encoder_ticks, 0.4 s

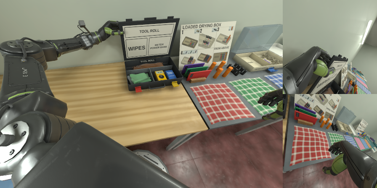R joints 87 71 -76 118 65 -74 49, 484 -301 161, 3 0 -100, 100 -1 3, 60, tips 15 9 124, 21 85 125, 4 84 125, -13 85 122, -28 86 109. L joints 103 69 -123 61 43 48 126, 612 438 279, 42 -90 -9, -85 -35 -39, 21, tips 15 -29 125, 21 -65 126, 4 -64 125, -12 -64 122, -27 -67 109. Torso joints 345. Base. Head 28 52. Camera 88 36 506, 54 29 -79, 47 -88 0
3038,2856,1180,3390,2792,1207,2609,60,15,9,124,21,85,125,4,84,125,-13,85,122,-28,86,109,3216,2829,648,2747,2543,2599,3485,21,15,-29,125,21,-65,126,4,-64,125,-12,-64,122,-27,-67,109,345,0,0,2048,2366,2641

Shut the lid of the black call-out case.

3038,2856,1180,3389,2792,1207,2609,61,15,9,124,21,85,125,4,84,125,-13,85,122,-28,86,109,3232,2881,658,2842,2517,2577,3433,20,15,-29,125,21,-64,126,4,-64,126,-12,-64,122,-27,-67,109,345,0,0,2048,2365,2641
